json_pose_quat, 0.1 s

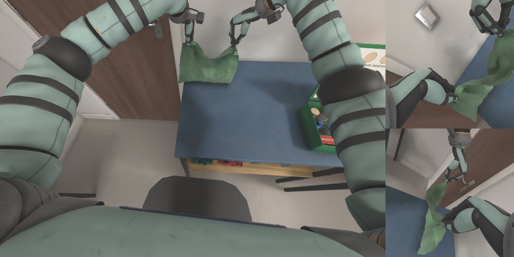R 648 -92 1062, 1 3 -100, 46 89 3, 0, tips 12 37 104, 18 42 105, 3 36 103. L 653 76 1058, 4 0 -100, -98 17 -4, 0, tips 12 -32 105, 19 -42 105, 2 -39 105. Base. Head 6 54. Camera 136 7 1340, 46 6 -89, 10 -99 -1
{"right": {"position": [0.648, -0.092, 1.062], "rotation": [0.003, 0.238, 0.971, 0.016], "gripper": 0.000, "thumb": [0.012, 0.037, 0.104], "index": [0.018, 0.042, 0.105], "middle": [0.003, 0.036, 0.103]}, "left": {"position": [0.653, 0.076, 1.058], "rotation": [0.014, -0.644, 0.765, -0.012], "gripper": 0.000, "thumb": [0.012, -0.032, 0.105], "index": [0.019, -0.042, 0.105], "middle": [0.002, -0.039, 0.105]}, "base": [0.000, 0.000, 0.000], "head": [0.101, 0.949]}

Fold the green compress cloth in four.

{"right": {"position": [0.646, -0.092, 1.063], "rotation": [0.004, 0.238, 0.971, 0.016], "thumb": [0.017, 0.064, 0.089], "index": [0.015, 0.022, 0.095], "middle": [0.004, 0.032, 0.100]}, "left": {"position": [0.651, 0.076, 1.060], "rotation": [0.014, -0.644, 0.765, -0.013], "thumb": [0.017, -0.065, 0.088], "index": [0.014, -0.020, 0.094], "middle": [0.005, -0.031, 0.100]}}
